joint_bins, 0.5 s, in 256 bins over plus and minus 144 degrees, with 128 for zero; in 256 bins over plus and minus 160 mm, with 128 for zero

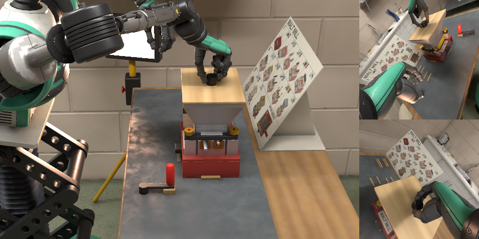R joints -44 143 63 111 89 -50 48, 514 -32 261, 1 0 -100, 88 48 1, 23, tips 15 27 124, 23 64 125, 7 67 125, -10 43 56, -22 42 51. L joints 66 101 -46 140 99 -56 8, 377 244 236, -1 -1 -100, -82 57 0, 20, tips 15 -29 124, 23 -65 125, 6 -64 125, -10 -41 66, -21 -39 59. Torso joints 214. Base. Camera 386 -1327 858, 3 87 -49, 100 -3 0

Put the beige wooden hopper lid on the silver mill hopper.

128 128 128 128 128 128 128 82 127 116 131 129 137 130 128 136 129 128 128 128 128 128 128 128 128 128 128 128 128 128 54 128 128 128 128 128 128 128 128 128 128 128 128 128 128 128 128 128 128 128
